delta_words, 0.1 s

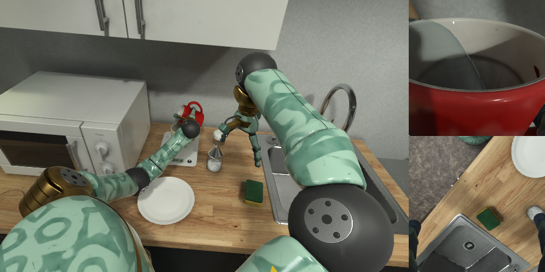R 97 316 357, 0 100 0, -67 0 74, 83, tips 0 -50 96, 0 49 97. L -26 524 792, -6 30 95, 40 -86 30, 70, tips 0 35 98, 0 -45 95. Camera 695, 4 62 78, 100 -7 0

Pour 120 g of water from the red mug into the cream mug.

R right 0 tipaway 0 L left 1 up 2 near 1 tipright 2 close 15t500463490i500564472
